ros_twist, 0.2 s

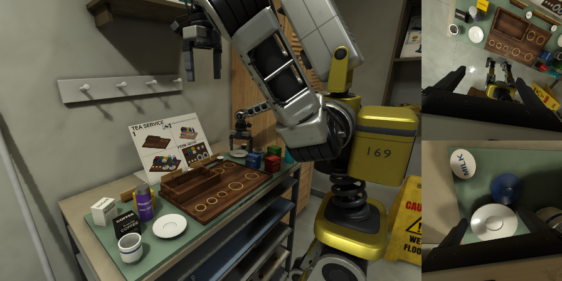R 550 -362 47, 0 0 -100, -99 -12 0, 110. L 357 189 488, 0 0 -100, 0 -100 0, 110. Base. Camera -40 684 501, 58 -75 -31, -80 -60 -4

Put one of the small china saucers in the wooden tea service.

right_twist: {linear: {x: -0.001, y: 0.014, z: -0.035}, angular: {x: 0.00, y: 0.00, z: 0.00}}
right_gripper: {position: 0.110}
left_twist: {linear: {x: 0.000, y: 0.000, z: 0.000}, angular: {x: 0.00, y: 0.00, z: 0.00}}
left_gripper: {position: 0.110}
cmd_vel: {linear: {x: 0.000, y: 0.000}, angular: {z: 0.00}}
